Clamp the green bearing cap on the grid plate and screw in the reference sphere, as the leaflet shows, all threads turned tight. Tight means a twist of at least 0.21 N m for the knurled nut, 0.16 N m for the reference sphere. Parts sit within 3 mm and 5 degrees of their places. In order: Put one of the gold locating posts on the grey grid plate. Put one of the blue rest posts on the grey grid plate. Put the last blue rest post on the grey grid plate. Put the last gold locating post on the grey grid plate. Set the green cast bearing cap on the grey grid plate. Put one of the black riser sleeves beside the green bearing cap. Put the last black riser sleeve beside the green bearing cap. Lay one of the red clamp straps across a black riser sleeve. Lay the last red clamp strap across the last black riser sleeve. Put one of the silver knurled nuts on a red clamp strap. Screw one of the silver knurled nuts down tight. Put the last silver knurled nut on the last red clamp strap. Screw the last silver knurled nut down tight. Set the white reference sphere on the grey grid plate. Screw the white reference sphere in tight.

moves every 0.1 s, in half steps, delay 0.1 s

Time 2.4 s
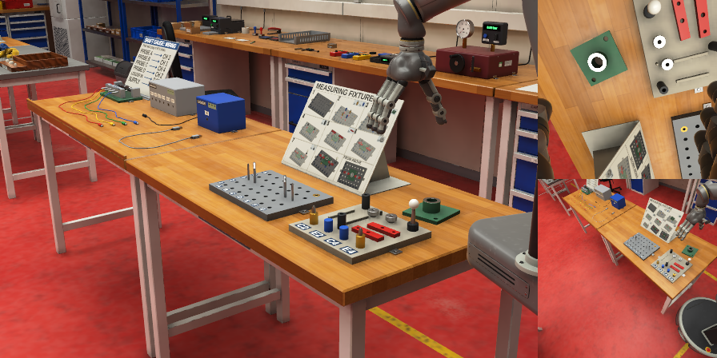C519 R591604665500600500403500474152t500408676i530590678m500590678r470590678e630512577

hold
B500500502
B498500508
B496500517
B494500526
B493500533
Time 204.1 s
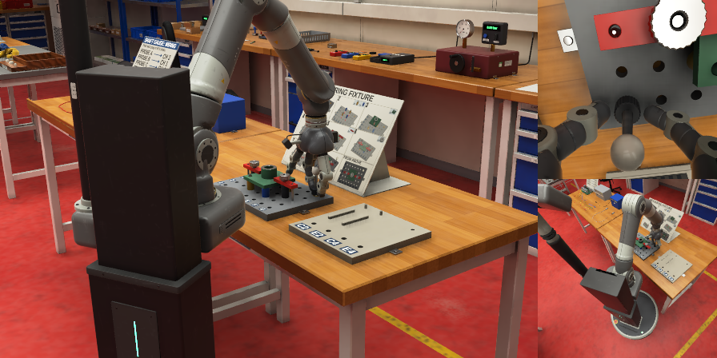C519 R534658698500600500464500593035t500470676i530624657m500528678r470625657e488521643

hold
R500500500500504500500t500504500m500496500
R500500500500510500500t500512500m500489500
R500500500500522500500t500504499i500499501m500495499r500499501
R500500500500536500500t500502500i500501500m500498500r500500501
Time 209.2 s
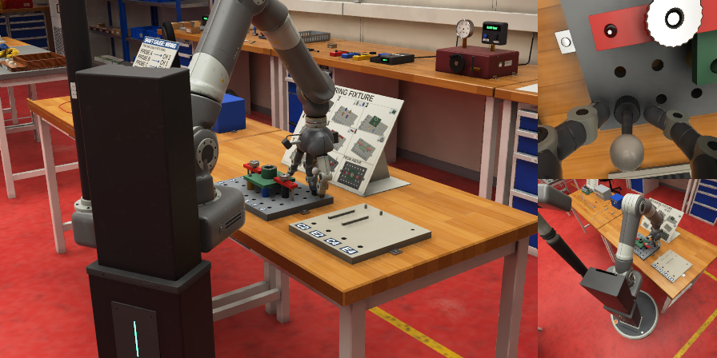C519 R535659698500600500465500594035t500469676i530622659m500528678r470625657e488522643

hold
R500498500500504500500t500509500i500502498m500492500
R500500500500510500500t500503499m500497499
R500500500500522500500t500507498i500500499m500490497r500498502
R500500500500536500500t500506500i500503497m500495500r500500499
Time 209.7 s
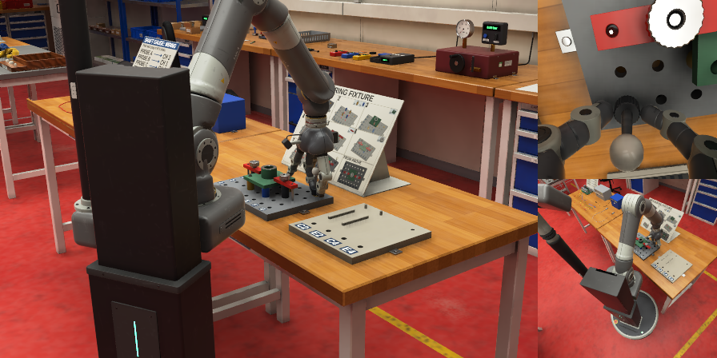C519 R535658698500600500468500595027t500474676i530622660m500524678r470625657e488522643

R500500500500566500500t500501500m500500501
R500500500500594500500t500505499i500503497m500493498r500499501
R500500500500606500500t500510496i500499501m500483493r500497502
R500500500502608499500t500514494i500495504m500479491r500494504
R500500500502608499500t500513495i500494505m500481492r500492506
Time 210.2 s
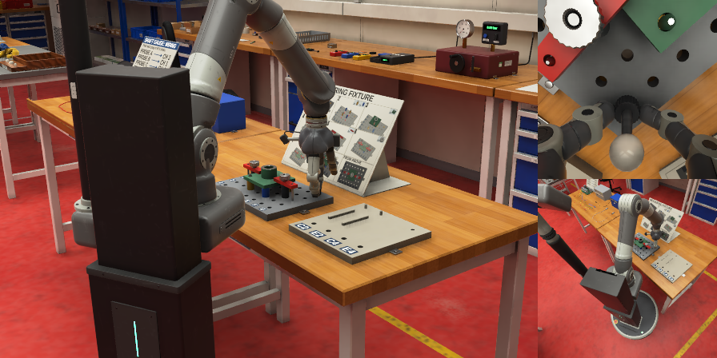C519 R535659698500600500546500589023t500475676i530618663m500521677r470619662e482522648

R501498502500608500500t500515495i500493505m500480492r500492506
R501498502500608500500i500494505r500492505e465510527
R501498502502608499500i500494504r500492505
R501498502502608499500r500492505
R503498500502608499500i500498501r500492505
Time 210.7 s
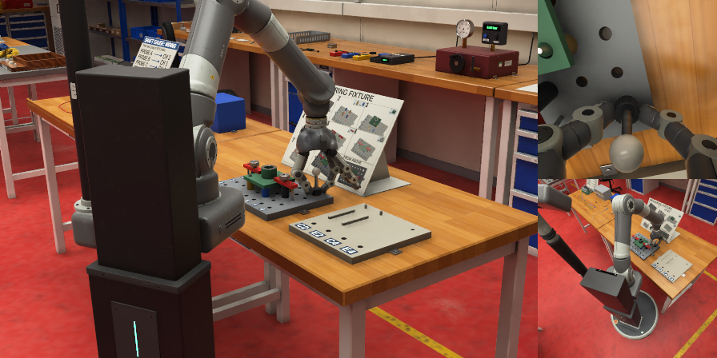C519 R534659698500600500600500504022t500476675i530607671m500521677r470607670e473525655

R503498500500608500500r500492504
R503498500500608500500
R503498500502608499500
R503498500502608499500r500496501
R504498499500608500500
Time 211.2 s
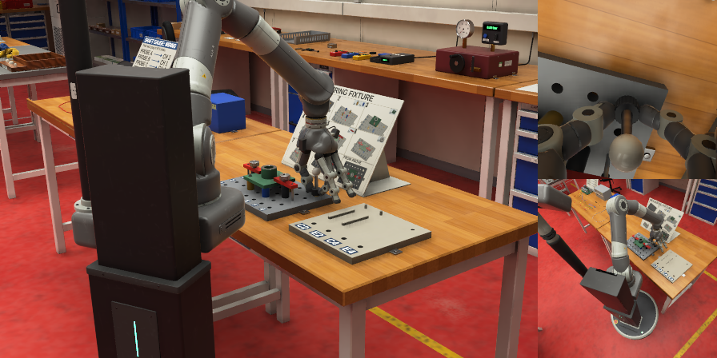C519 R534659698500600500562500422022t500476676i530603674m500521677r470598675e465528661

R504498499500608500500e457534539
R504498499499608498500
R504498499499600498500
R503498497500562500500
hold
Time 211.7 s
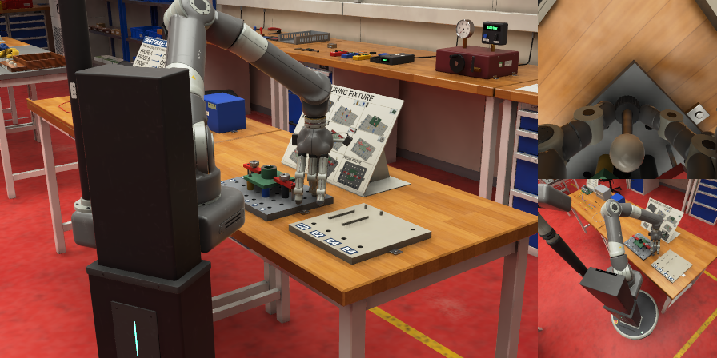C519 R534659698500600500461500408022t500476676i530603674m500521677r470594676e453538672

R505498496500502500500
hold
Rt500511496i500504498m500484494
R505498496500494500500t500504499i500502499m500494499
R505498496500484500500t500499500i500499500m500501500
R505494496499446498500t500498500i500498501m500502500
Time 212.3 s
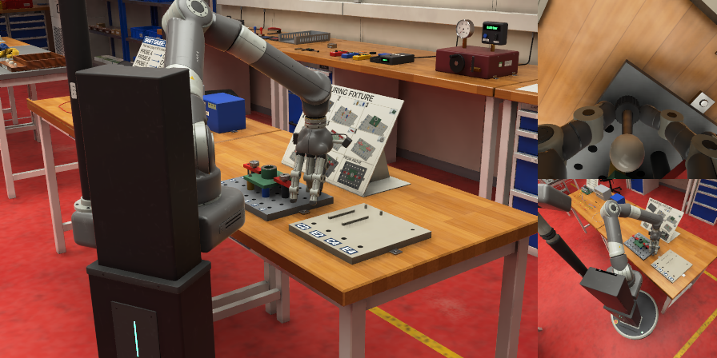C519 R534659698500600501460500408023t500476676i530605672m500522678r470594676e454538672

R505492496499406498500t500497500m500503500
R502494496500390500500t500496500i500497502m500503500
R502498499500386500500i500501500r500504498
R500500500500388500500t500497499i500502499
R500500500498388501500t500499500i500509494m500501500r500511495
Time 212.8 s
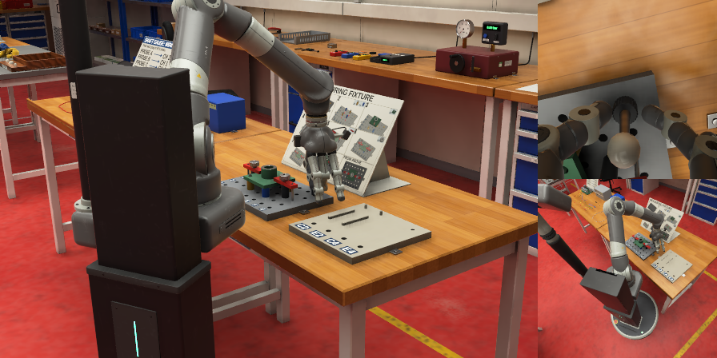C519 R535658698501600500539500408032t500471676i530602674m500526678r470595676e462530664

R500500500498388501500i500512492m500501500r500514492
R501498502500388500500i500509494m500501500r500519488
R501498502500388500500i500513490m500501500r500517488
R500500500500388500500i500508494r500513491
R498500501500390500500r500508494
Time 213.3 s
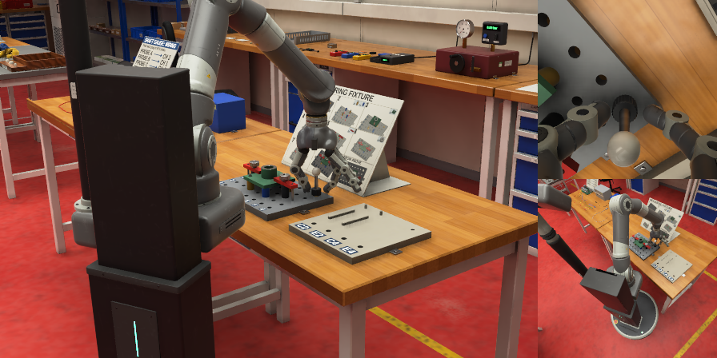C519 R535658698501600500600499502034t500470676i530616665m500527678r470619661e475524653

R498500501500390500500i500505496
R500498500500388500500i500506495
R500500500500388500500
R500500500498390501500i500503497
R497500500498390501500
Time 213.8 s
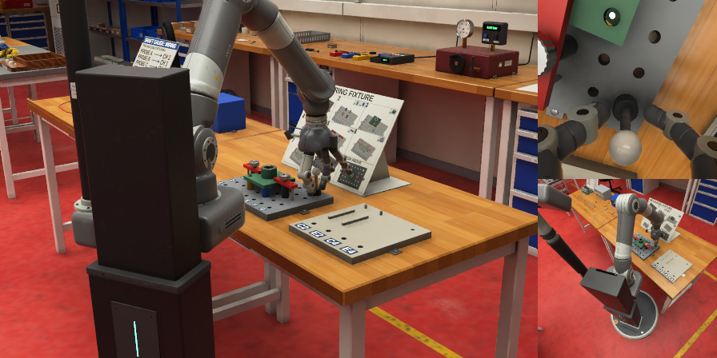C519 R535658698501600500545499589034t500470676i530624658m500528678r470624657e483522646

R498504501500388500500
R500506500500396500500e521500487
R500504500500438500500
R500502500500480500500
hold
